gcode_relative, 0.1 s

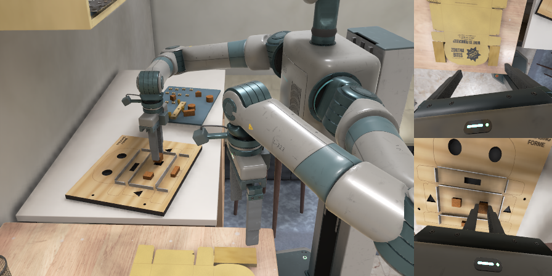R 522 -162 54, 0 0 -100, -43 -90 0, 26. L 355 365 207, 0 0 -100, 0 -100 0, 128. Base. Camera 516 980 761, -12 -86 -50, -99 16 -3

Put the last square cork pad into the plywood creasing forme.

T1 G91 G1 X0.0 Y0.0 Z-2.0 A0.0 B0.0 C0.0 S0.0
